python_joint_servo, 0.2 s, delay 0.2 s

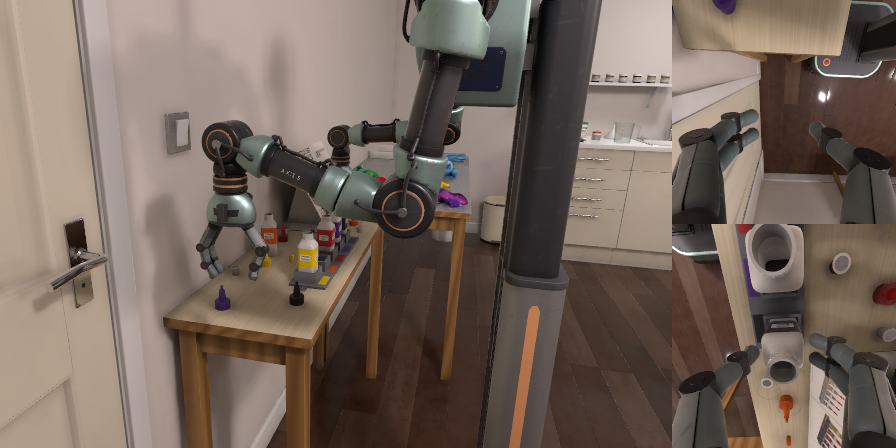R joints -1 41 84 41 -84 -3, 405 -490 109, 0 -1 -100, 100 -1 0, 55, tips 0 -36 145, 12 35 147, -12 36 146. L joints 4 -2 107 -3 -111 -1, 429 226 173, 0 0 -100, -100 1 0, 56, tips 0 37 145, 12 -36 147, -12 -36 147. Torso joints 893. Base. Camera 49 991 513, 23 -93 -28, -97 -25 2
right.servo_j([-0.026, 0.712, 1.469, 0.708, -1.468, -0.056])
right.gripper.move(0.055)
right.move_thumb(0.000, -0.036, 0.145)
right.move_index(0.012, 0.035, 0.147)
right.move_middle(-0.012, 0.036, 0.146)
left.servo_j([0.067, -0.043, 1.865, -0.046, -1.930, -0.022])
left.gripper.move(0.056)
left.move_thumb(0.000, 0.037, 0.145)
left.move_index(0.012, -0.036, 0.147)
left.move_middle(-0.012, -0.036, 0.147)
torso.move(0.893)
base.move(0.000, 0.000, 0.000)

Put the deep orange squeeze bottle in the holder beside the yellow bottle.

right.servo_j([0.007, 0.763, 1.617, 0.755, -1.615, 0.041])
right.gripper.move(0.058)
right.move_thumb(0.000, -0.038, 0.145)
right.move_index(0.012, 0.037, 0.147)
right.move_middle(-0.012, 0.037, 0.146)
left.servo_j([0.069, -0.041, 1.861, -0.044, -1.930, -0.022])
left.move_thumb(0.000, 0.038, 0.145)
